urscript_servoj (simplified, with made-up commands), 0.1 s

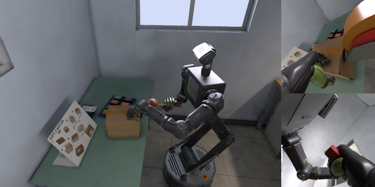R joints -5 12 -37 117 -28 45 58, 272 78 312, 20 96 19, -2 -19 98, 0, tips 18 60 99, 20 37 75, 4 33 74, -9 28 73, -19 28 72. L joints 77 29 -75 85 85 -59 -13, 544 25 207, 3 -3 -100, -42 90 -4, 52, tips 15 -15 124, 21 -82 125, 4 -81 125, -13 -80 122, -28 -82 109. Torso joints 426. Base. Camera 696 1101 1177, -15 -81 -57, -98 19 -1
right: servoj([-0.0852, 0.2163, -0.6421, 2.0452, -0.4916, 0.7800, 1.0142])
right: rq_move(255)
right: set_thumb([0.018, 0.060, 0.099])
right: set_index([0.020, 0.037, 0.075])
right: set_middle([0.004, 0.033, 0.074])
right: set_ring([-0.009, 0.028, 0.073])
right: set_little([-0.019, 0.028, 0.072])
left: servoj([1.3370, 0.5014, -1.3022, 1.4853, 1.4784, -1.0292, -0.2227])
left: rq_move(117)
left: set_thumb([0.015, -0.015, 0.124])
left: set_index([0.021, -0.082, 0.125])
left: set_middle([0.004, -0.081, 0.125])
left: set_ring([-0.013, -0.080, 0.122])
left: set_little([-0.028, -0.082, 0.109])
set_torso([0.426])
set_base([0.000, 0.000, 0.0000])

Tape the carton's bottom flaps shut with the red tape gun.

right: servoj([-0.0240, 0.2607, -0.6276, 2.0343, -0.4790, 0.8157, 1.0534])
right: set_thumb([0.022, 0.078, 0.077])
right: set_index([0.020, 0.037, 0.071])
right: set_middle([0.004, 0.033, 0.072])
right: set_ring([-0.009, 0.028, 0.071])
right: set_little([-0.017, 0.029, 0.069])
left: servoj([1.3323, 0.4916, -1.3160, 1.4714, 1.4821, -1.0475, -0.2325])
left: rq_move(130)
left: set_index([0.022, -0.075, 0.125])
left: set_middle([0.005, -0.079, 0.126])
set_base([0.000, 0.000, 0.0001])
